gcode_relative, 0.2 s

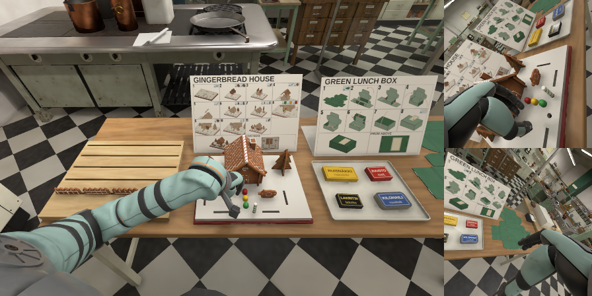R 396 -386 1276, -1 0 -100, 91 -42 -1, 81, tips 13 -10 103, 18 89 104, 3 90 105. L 396 128 965, -1 2 -100, -97 25 2, 22, tips 12 -22 104, 17 -57 105, 3 -57 105. Base. Camera 85 29 1486, 65 27 -71, 37 -93 -1

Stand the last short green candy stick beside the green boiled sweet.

T1 G91 G1 X-0.2 Y0.6 Z0.2
T2 G91 G1 X-15.3 Y43.8 Z-1.1 A-1.7 B2.2 C-0.8 S21.7
